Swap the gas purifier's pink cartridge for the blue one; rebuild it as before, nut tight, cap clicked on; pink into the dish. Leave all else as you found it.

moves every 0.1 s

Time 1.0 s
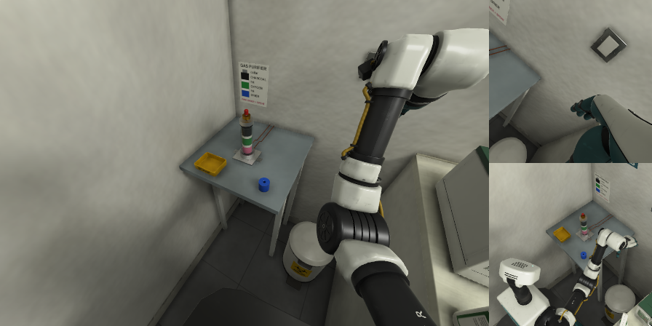C544 R582572348500600500540500592096t515488623i521606624m504606625r487607622l472604602e546586288 E523540

R498498499
hold
Ri501500500r500489501l500498501
Ri502500500m501500500r500458494l502476507
Rm502500500r502437467l506446496
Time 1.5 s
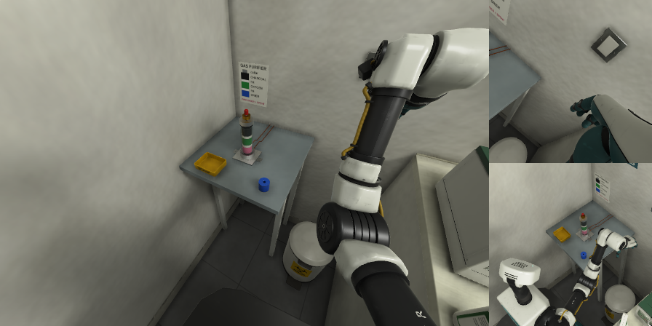C544 R582572348500600500540500592096t515488623i523605624m505606625r487575619l473587608e546586288 E523540

Rm502500500r503451448l507440468
Ri501500500l505463455
Rl501490466
hold
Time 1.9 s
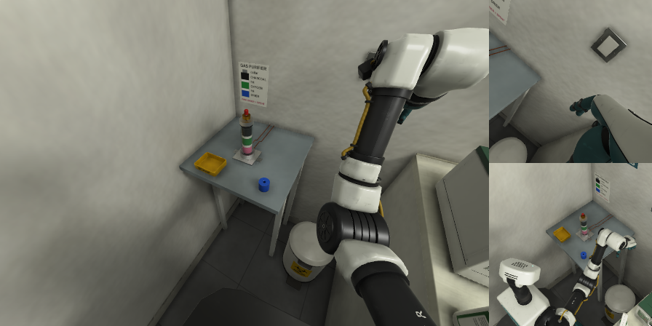C544 R582572348500600500540500592096t515488623i524605624m506606625r490539571l479538564e546586288 E523540

Rr500500498l500502495
R499495499r500501496l501501497
R499487499r500501496e501489499
R498478499r500500498l500500499e501479497
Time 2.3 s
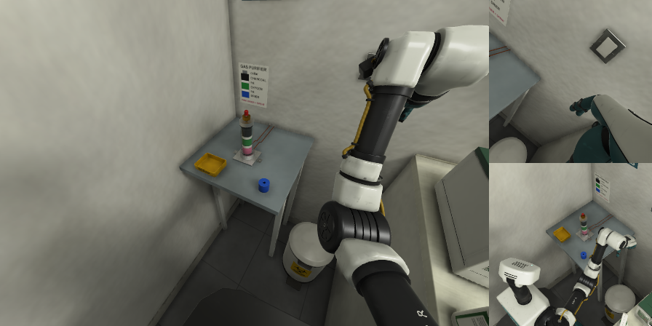C544 R582571348500600500539500592096t515488623i524605624m506606625r490540567l479539560e546586288 E523540

R498471499r500500499e500472496
R498472499e501473496
R499475499e501475496
R500480500e500478496
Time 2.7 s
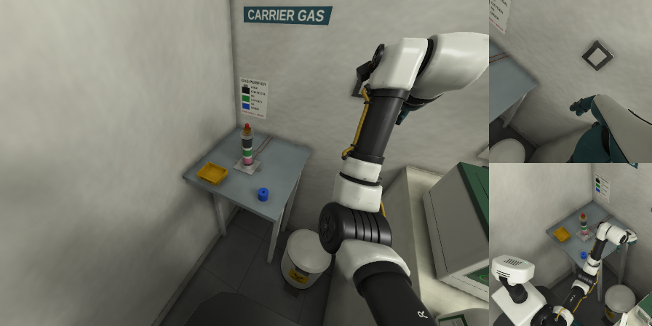C543 R584571351500600500540500592096t515488623i524605624m506606625r490540566l479539560e548585291 E523540

R500487501e499484495
R499495501
hold
hold
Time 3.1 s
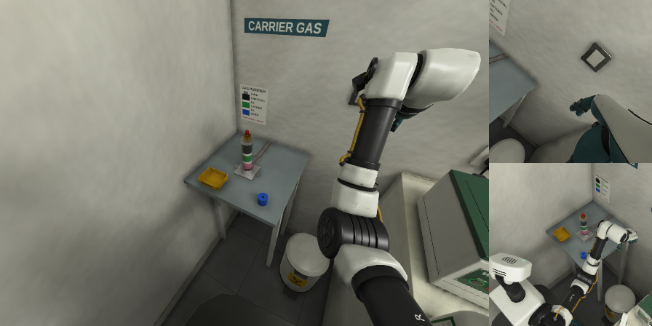C542 R584574353500600500540500592096t515488623i524605624m506606625r490540566l479539560e548586290 E523540

hold
hold
hold
B500501505
B501503515
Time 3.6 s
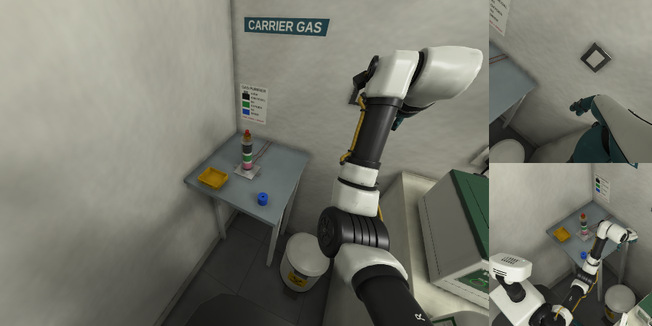C542 R584573353500600500540500592096t515488623i524605624m506606625r490540566l479539560e548586290 E523540

B503506528
B504509540
B505512552
B505514562
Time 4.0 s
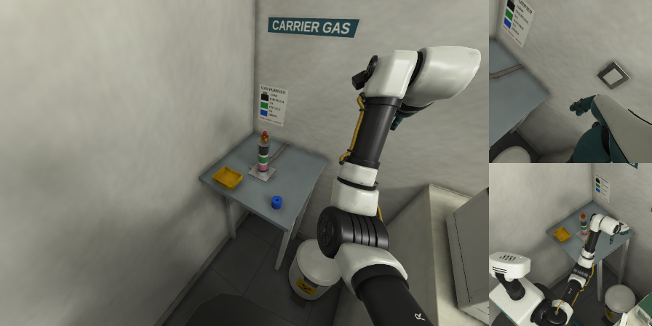C542 R584573353500600500540500592096t515488623i524605624m506606625r490540566l479539560e547586291 E523540

B506516569
B506517574
B506518578
B506518579
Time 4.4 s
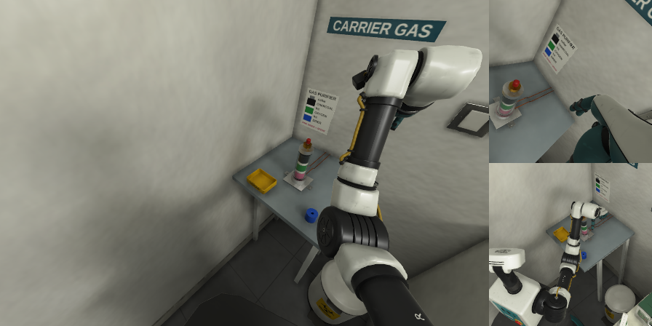C542 R584573353500600500540500592096t515488623i524605624m506606625r490540566l479539560e547586290 E523540

B507518578
B506517575
R499498499 B506516570
B505514563
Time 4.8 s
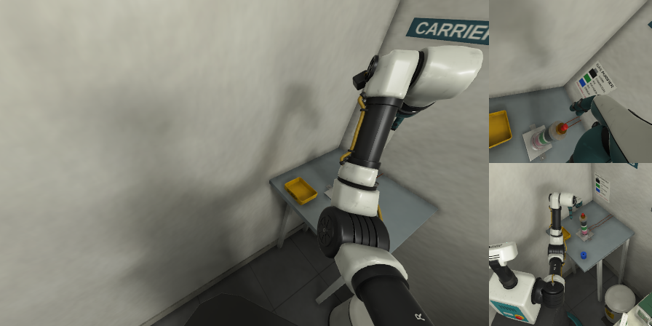C542 R584573352500600500540500592096t515488623i524605624m506606625r490540566l479539560e548586290 E523540

B505512554
B503510543
B503507530
B502504518
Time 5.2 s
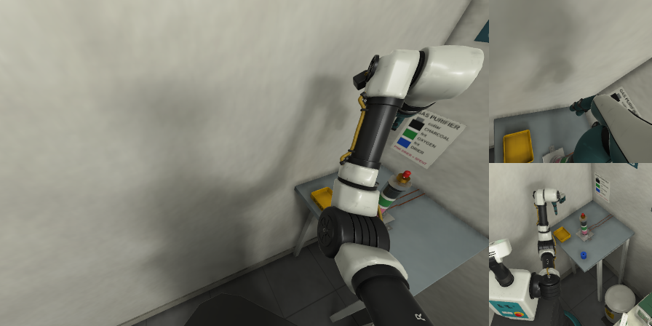C542 R584573352500600500540500592096t515488623i524605624m506606625r490540566l479539560e547586290 E523540

hold
hold
hold
hold
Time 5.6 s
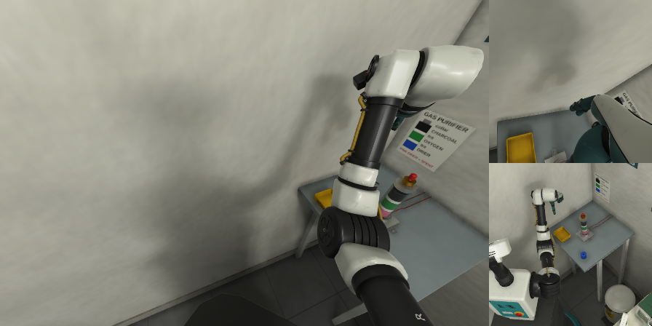C542 R584573353500600500540500592096t515488623i524605624m506606625r490540566l479539560e548586290 E523540

hold
hold
E495500
E475500
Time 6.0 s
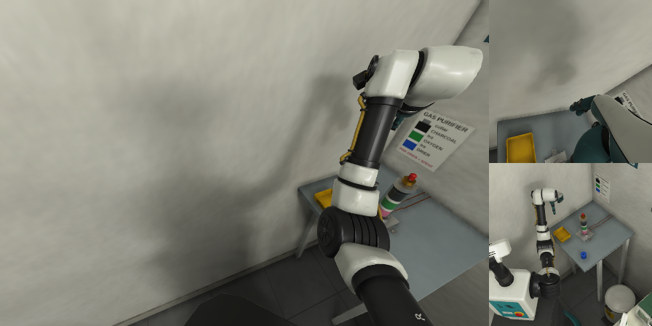C542 R584573353500600500539500592096t515488623i524605624m506606625r490540566l479539560e548586290 E523540

E443500
E409500
E382500
E370500
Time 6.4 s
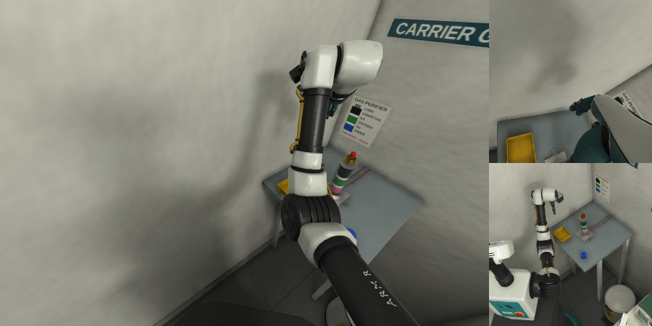C542 R542573373500600500510500600096t515488623i524605624m506606625r490540566l479539560e527586302 E505540

E374500
E395500
E429500
hold
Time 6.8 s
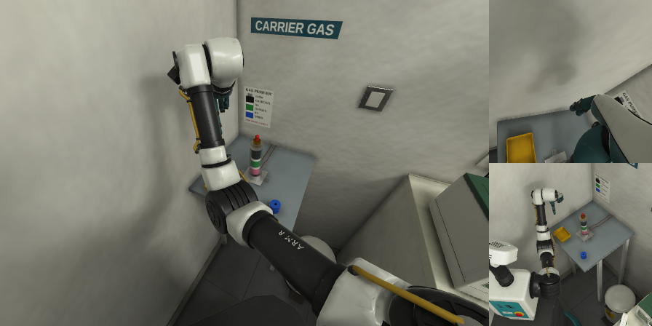C542 R472573377500600500463500593096t515488623i524605624m506606625r490540566l479539560e490586307 E478540

hold
hold
hold
hold
hold
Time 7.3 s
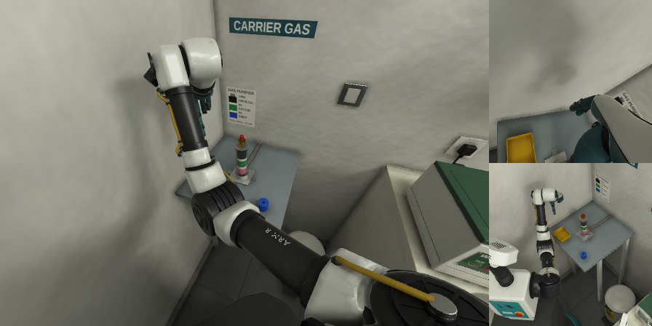C542 R464573375500600500458500591096t515488623i524605624m506606625r490540566l479539560e486586306 E475540

R513500507500503502500
R527501516500507505500
R542503525499510507500
R548504527499512509500
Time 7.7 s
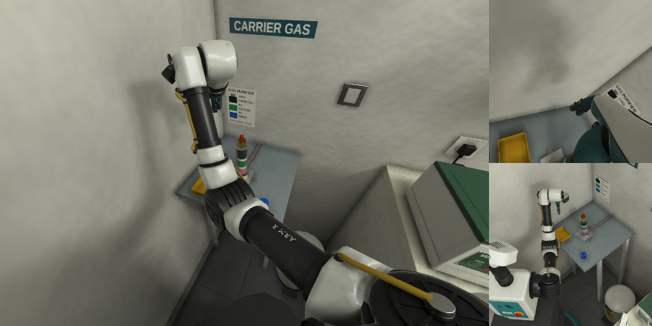C542 R471574380496600500464499593096t515488623i524605624m506606625r490540566l479539560e494588312 E475540

R554506526499514510500
R555508519499514510500
R556511508499515510500
R556515495499516511500
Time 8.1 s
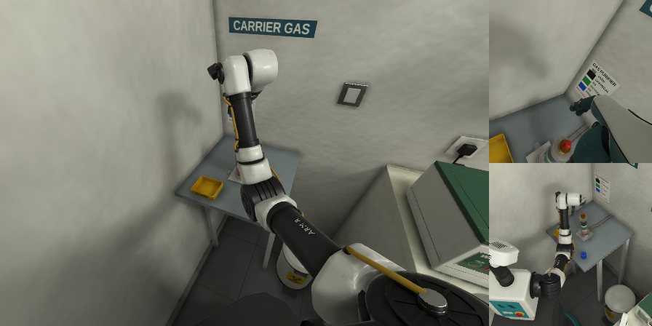C542 R491577389482598500482497598096t515488623i524605624m506606625r490540566l479539560e514595318 E475540

R554517482499515510500
R551518473499514510500
R545519468499513509500
R540518467498512508500
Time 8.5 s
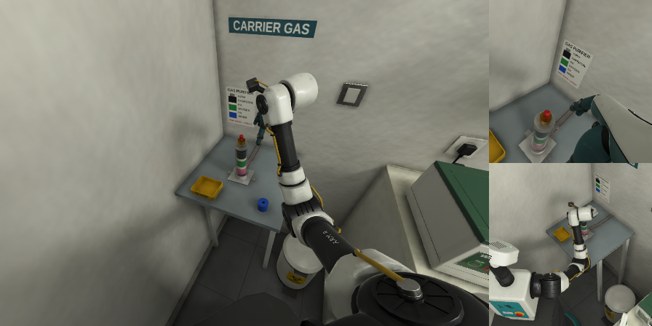C542 R514586381467594505506497600096t515488623i524605624m506606625r490540566l479539560e543609313 E475540

R534515470498510507500
R527511476499508506500
R515506485499504504500
R504502493
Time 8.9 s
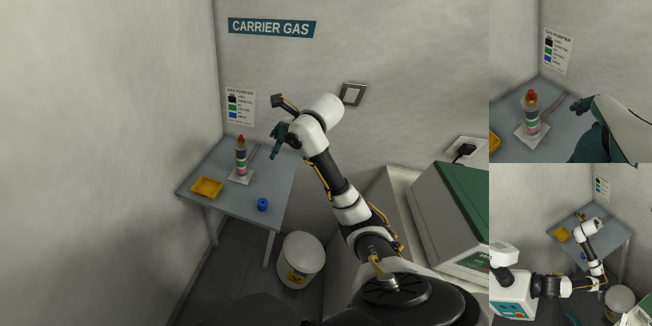C542 R525591371460592507517499599096t515488623i524605624m506606625r490540566l479539560e576607302 E475540

hold
hold
hold
hold
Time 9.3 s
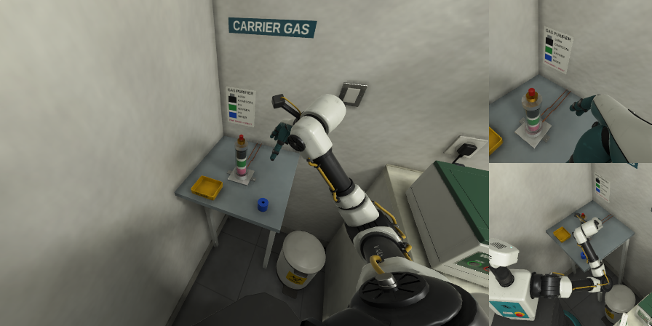C542 R525592371460591507517500599096t515488623i524605624m506606625r490540566l479539560e578606302 E475540

hold
R499497499
R499496499
hold
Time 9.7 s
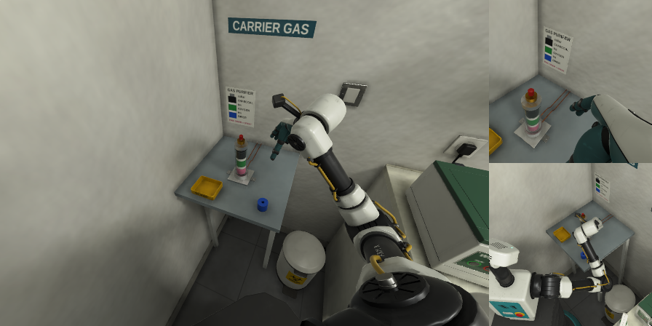C542 R525591371460591507517500599096t515488623i524605624m506606625r490540566l479539560e578606302 E475540

hold
R498498499
hold
R497498503500501499500t500509501i500488501m500491500
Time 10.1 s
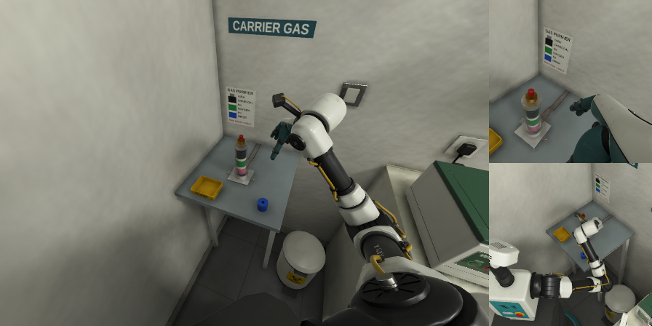C542 R525591371460591507517500599096t515488623i524605624m506606625r490540566l479539560e578606302 E475540

R495499512500503496500t500512501i500485501m500488500
R491499521499504494500t500514501i500487500m500488500
R486500530497505492500t500512500i500489500m500488500
R482500536496507489500t500512500i500488500m500488500
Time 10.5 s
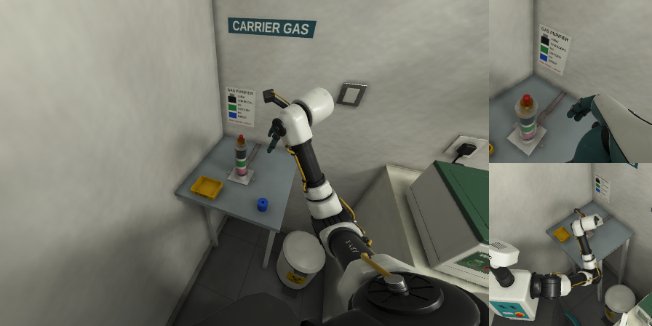C542 R523591379466594507522501598071t515504625i524588625m506591625r490540566l479539560e553611309 E475540

R477501538496508487500t500512500i500488500m500488500
R468501535496509485500t500511500i500488500m500488500
R459501529496510484500t500510500i500495500m500488500
R451500521496510484500t500508500i500496500m500495500
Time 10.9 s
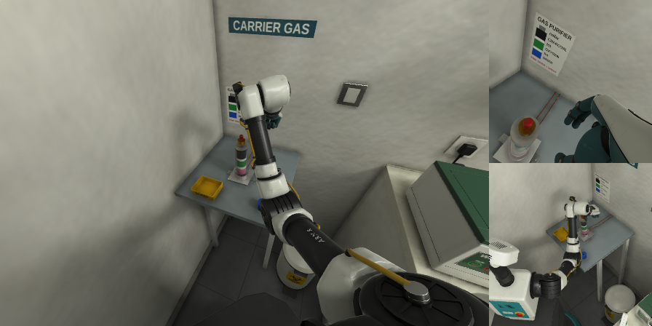C542 R512593393484599503533502594041t515518624i524573626m506575625r490540566l479539560e520603315 E475540

R451501513497508486500t500502500i500498500m500496500
R462505507498506490500
R477508504499504494500t501510498i499494499m500493498r500500498l500500498
R491505502500502497500t500504499i500498499m500498499r500500499l501500500
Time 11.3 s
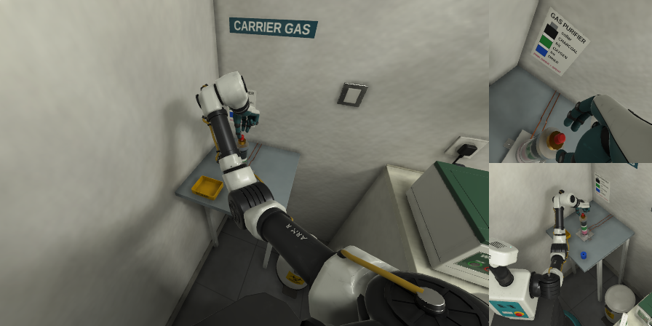C542 R498595397500600499542501591032t515522624i523570625m506570625r490540566l479539559e504595314 E475540

R498500500t499500500i500501500m500501500r500500501
Rt499496501r500500501l500500501
hold
hold
hold
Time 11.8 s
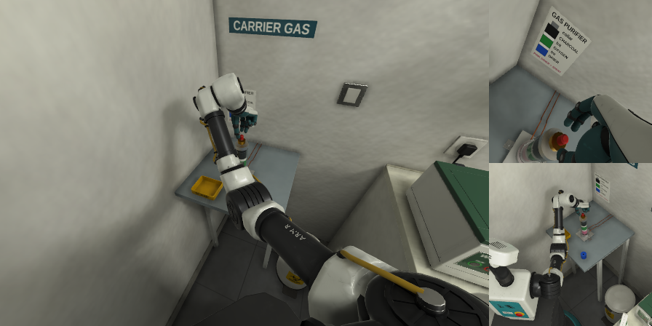C542 R497595398500600500542500591033t515522624i523571625m506571625r490540566l479539560e503595314 E475540

R499498498
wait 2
R500504497t500504500i500497500m500497500
R500509496t500506500i500496500m500496500
R500510496i500495500m500496500
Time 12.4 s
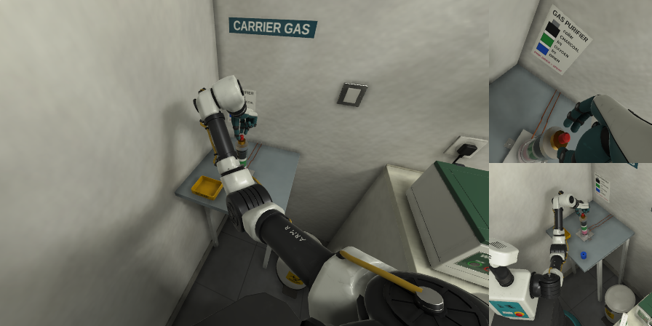C542 R497598397500600500542500591028t515526624i523568625m506568625r490540566l479539560e503596313 E475540

R500506498t500505500i500495500m500496500
R499502499t500504500i500495500m500496500
Rt500504500i500495500m500496500
Rt500504500i500495500m500496500
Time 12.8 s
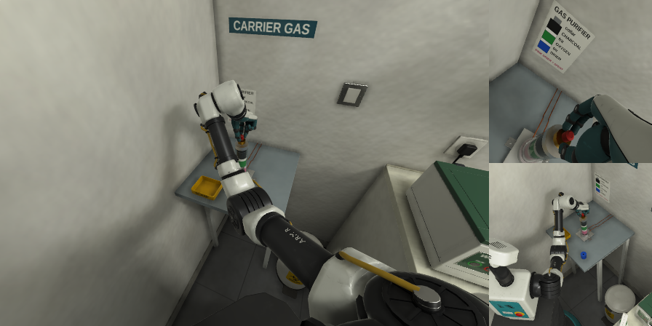C542 R497600397500600500542500591016t515531624i523562625m506563625r490540566l479539560e503598312 E475540

R500498498t500504500i500495500m500496500
Rt500504500i500499500m500501500
Rt500504500i500501500m500501500
Rt500505500
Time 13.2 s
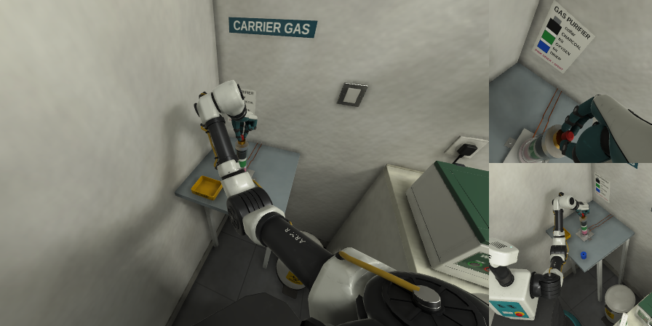C542 R497600397500600500542500591011t515536625i524561626m506563625r490540566l479539560e503598312 E475540

Rt500501500i500498500m500499500
Rt501507497i499492498m500495498r500500498l500500499
Rt501514494i498489496m500491496r500500497l501500497
Rt502518493i498488496m500490496r500500497
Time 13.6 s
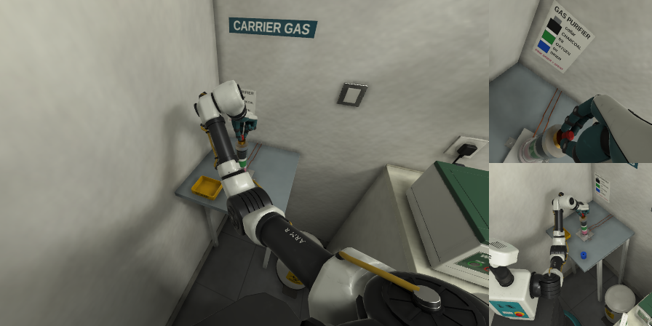C542 R497600397500600500542500591007t515538624i524559625m506562625r490540564l479539558e503598312 E475540

Ri498490496r500500497l501501497
R500495498500497500500t502518493r500500497
R500492498500494500500t502519493r500500497l500500498
R500490498501493500500t502521491i498490496m499489495r500500497l500500498
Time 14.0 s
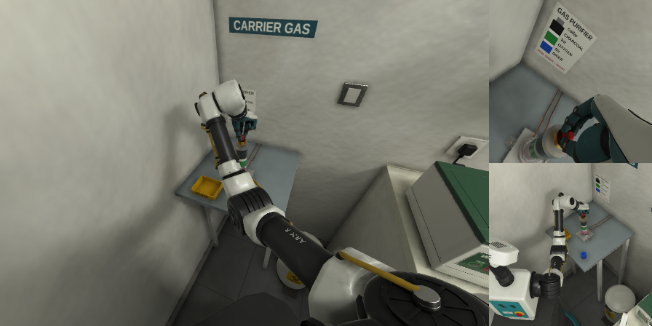C542 R497600397500600499539501592006t516538624i524558625m507561625r490540561l479540555e504598312 E475540

R500489498501494500500t502523490i498488496m499488495l500500498
R500488498501496500500t502524489i497488495m499487494r500501497l500501498
R500488498501497500500t502525489i497487495l500501498
R499496498i497489496m500486494l500501498
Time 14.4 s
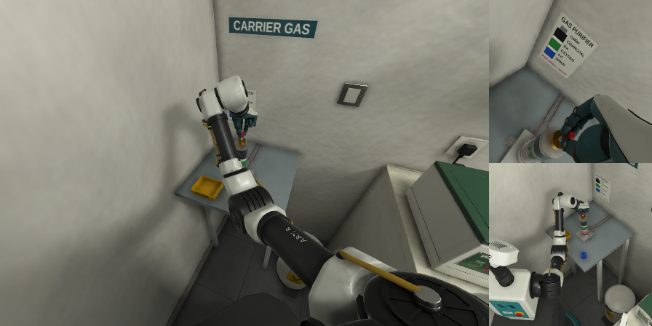C542 R497596397500600501533499594004t516540624i524556624m506561625r491540558l479540553e504597313 E475540

R499499500500498500500r499501499
R499498500
R500498499500498500500
Rm499486493r500502499l500501499
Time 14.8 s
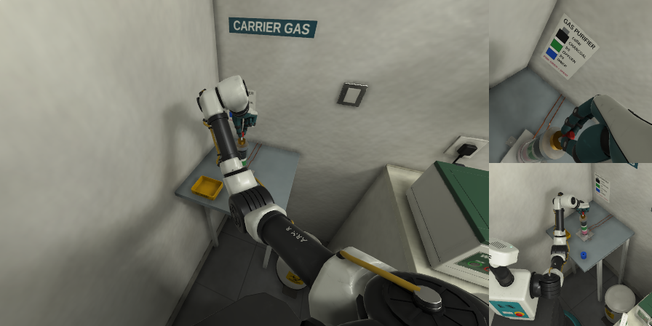C542 R497596397500600500530500595004t516540624i523556625m506562625r490541557l478541551e504597313 E475540

hold
R499498498
hold
hold
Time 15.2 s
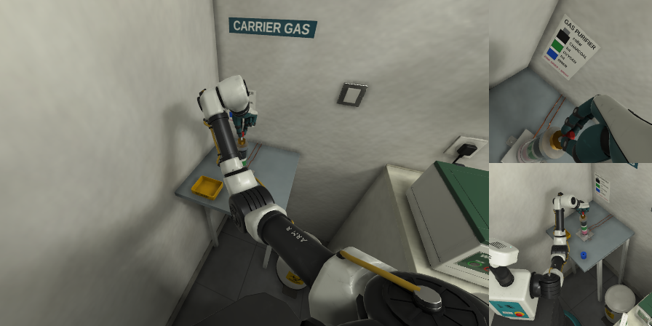C542 R497596397500600500530500595004t516540624i523556625m506561625r490543556l478542550e505597313 E475540

R499492498t500520491i499491496m500488495
R501485498t500518493i499492497m500490496
R510479497t500516494i499493498
R520482495500501500500t500514494i498495498m500491495
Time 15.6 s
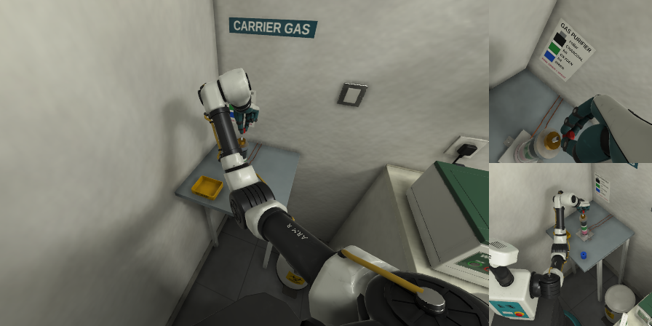C542 R500591397500600500530500595004t515539624i524556625m506562625r490543556l478542550e505595314 E475540

R530502493m500490495
R535527492500501500500t500513495i499495498m500490496
R534545492i499495498m500491496
R531549492500501500500t500512496i499496499
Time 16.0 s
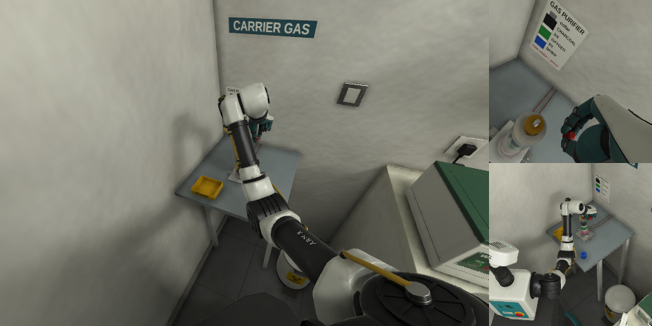C542 R513602394500600500531500595005t515539624i524556625m506562625r490543556l478542550e515604313 E475540

R527551493500501500500
R526551493500502500500
R525551493
R526552493
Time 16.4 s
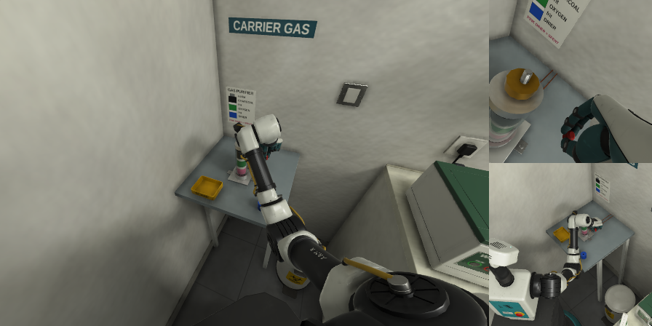C542 R522621392500600500533500594005t515539624i524556625m506562625r490543556l478542550e528618304 E475540

R525551494500501500500
R523551494
R517547496
R510542497
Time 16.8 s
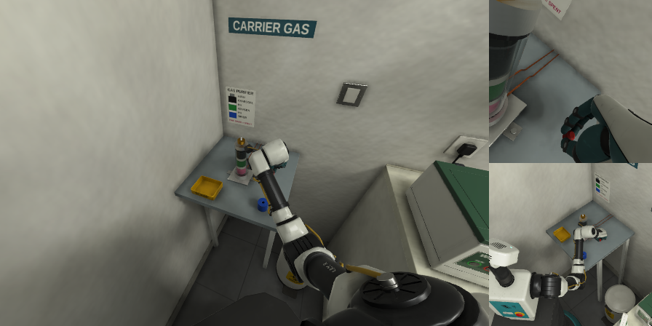C542 R532644390500600500533500594005t515539624i524556625m506562625r490543556l478542550e540625295 E475540

R504531498
R501521498
R499509499
R499502499
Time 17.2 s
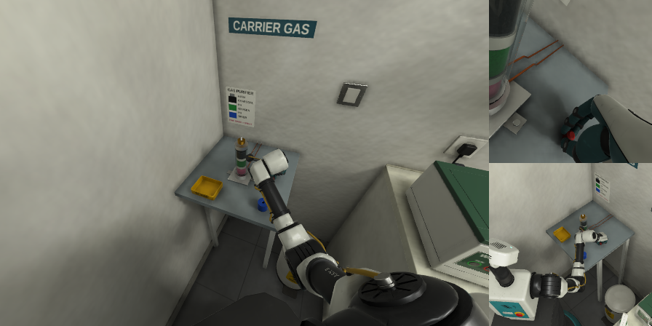C542 R533652390500600500534500594005t515539624i524556625m506562625r490543556l478542550e541627292 E475540

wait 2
Rt500506498i499498499m500496498
Rt501500500i500499500m500499500
Rt500498500i500502500m500502500
R499497499t500496500i500504500m500504500
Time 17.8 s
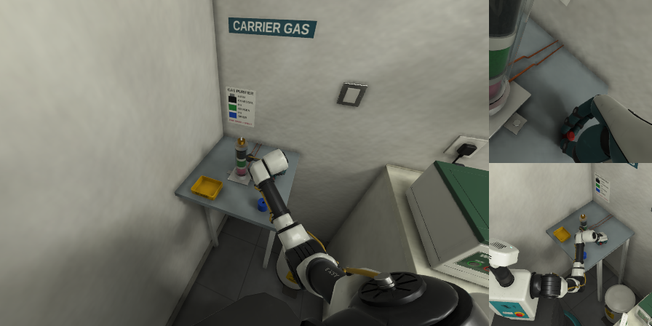C542 R533652390500600500534500594008t515537624i524557625m505563625r490543556l478542550e541627292 E475540

Rt500488500i501512500m500511500r500499502l500499501
R499495498500501500500t500481500i500519500m500517500r500497503l501497503
R498483498t500485500i500515500m501510500r500499505l500498504
R495469498500503500500i499507500m501503500r500499504l500500505
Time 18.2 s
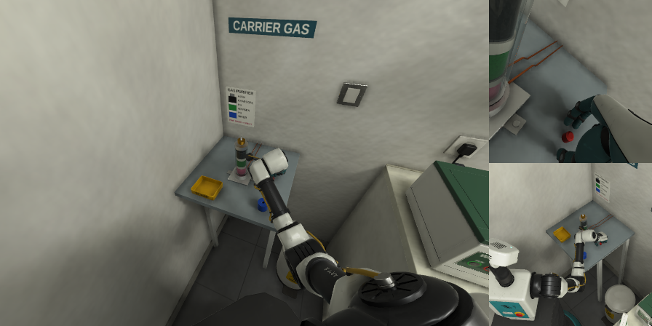C542 R532650390500600500534500594041t515520624i524575625m506578625r490541559l478540553e541627292 E475540

R485457497501509500500l501499505
R475454494500516500500r500500502l501499504
R468453493500519499500m500499500r500500502
R467455492500520499500r500500502l500500502
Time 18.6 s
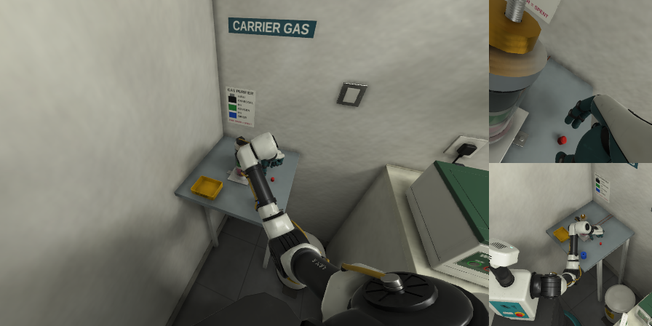C542 R526635389500600500548500588044t515518624i523576625m506577625r490541562l479539558e527622298 E475540

R468456493500520500500r500500502
R469456494500521500500r500500502
R469457496499521500500r500500502
R469458498499520500500
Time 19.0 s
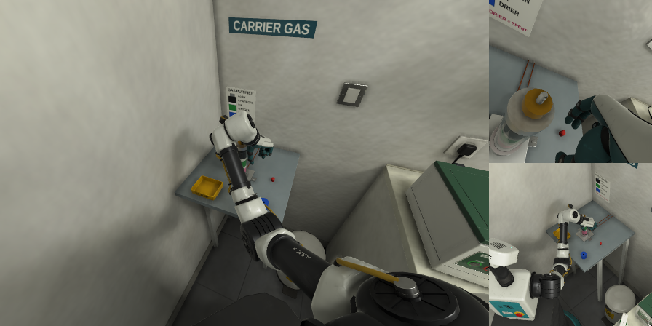C542 R512616387500600500573500568043t515518624i523576625m506576625r490541565l478539560e510611304 E475540

R471459504500520500500
R473462510500520500500
R476468518500518500500
R480475524500516500500
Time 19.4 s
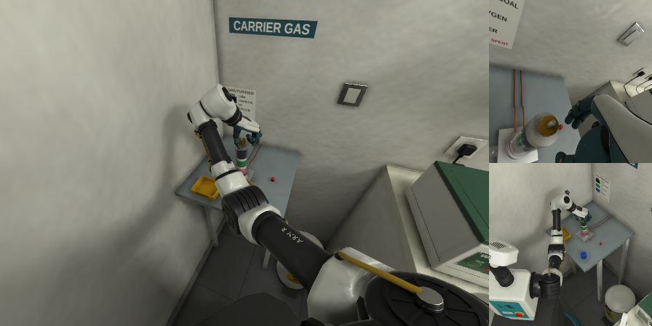C542 R501602391500600500589500546043t515518624i523576625m506576625r490541566l478539560e500593313 E475540

R487490521500513500500
R493507512500508500500
R497515503
R499509500
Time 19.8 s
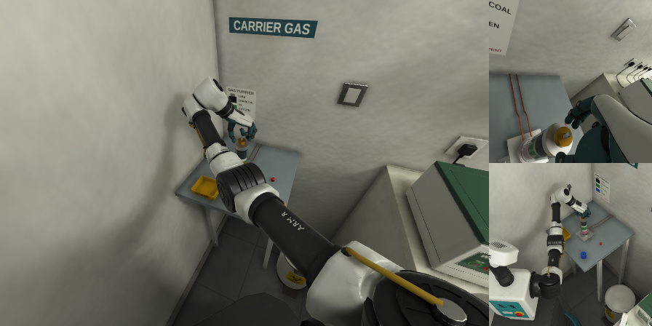C542 R498603397500600499594500534043t515518624i523576625m506576625r490541566l478539560e498582317 E475540

R499501499501500500500
hold
hold
R501499498t500505500i500495500m500495500
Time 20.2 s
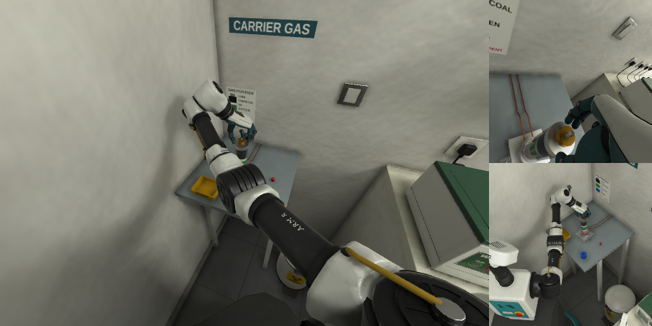C542 R497603397500600500594500534043t515518624i523576625m506576625r490541566l478539560e498582317 E475540

R501501499
Ri500495500m500495500
Rt500503500i500495500m500495500
Rt500503500i500495500m500495500
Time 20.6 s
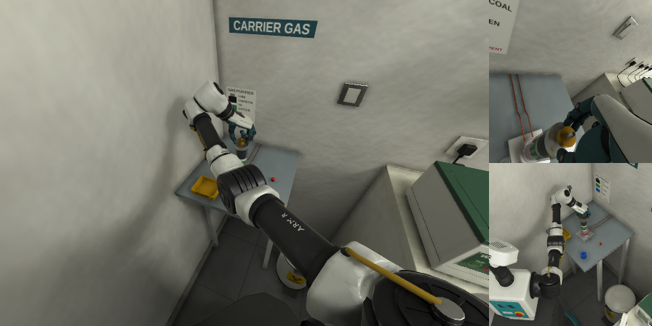C542 R498604397500600500594500534031t515523624i523569626m506569625r490541566l478539560e498583317 E475540

R500498498500497500500t500503500i500498500m500495500
R499498498500483500500t500504500i500501500m500499500
R499498498500467500500i500501500
R499499498500455500500t500501500m500501500
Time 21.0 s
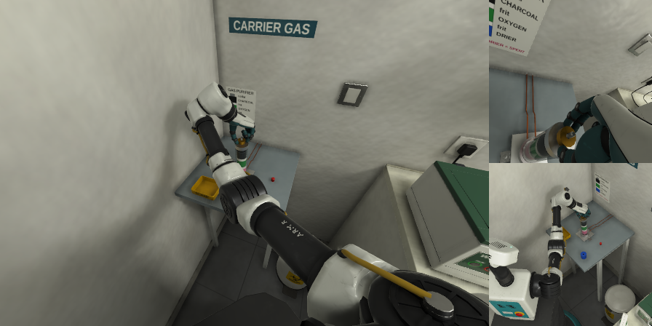C542 R498604397500600500584500554028t515526624i524570626m506568626r490541566l478539560e499589314 E475540

R500498499500449500500t501510497i499492498m500492497r500500499l501500499
R500499498500445500500t502523492i499485496m499485494r500500497l501500497
R500498498500442500500t503534486i498481494m499481492
R499498498501442500500t502527490i498486496m500485494r500500497l501500497
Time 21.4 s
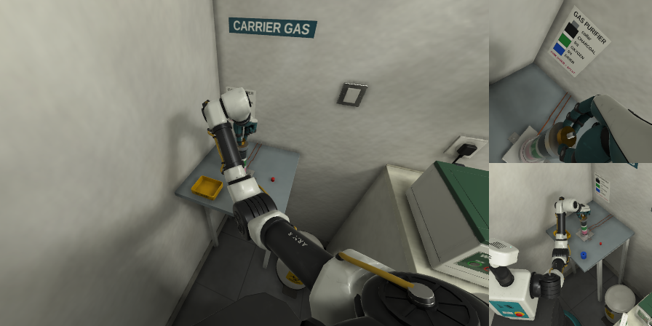C542 R498604397500600500515500599022t516529624i524567625m505566625r490541563l479539557e507602311 E475540

R499498499501442500500t501525491m500486495r500500497l501500497
R499498499500442500500i498487496m500487495
R498498498499441500500t501524491i498488496r500500497l500500498
R498498498500452501500t502528489i498486496m500486494l500500498
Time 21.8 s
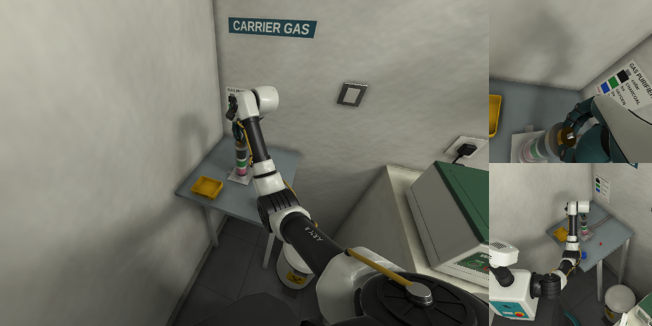C542 R498604398501600500440501580023t516528624i524566625m506566625r490540560l479539554e522603316 E475540

R498497498500473501500t502531487i498484495m500484493r500501497l500500498
R498497498500491501500i498485495l500501498
Rt501523493i498489497m500488496r499501498
Rt502526490i498488496m500487494l500501499
Rt502523492i499489497m500488496r500501499
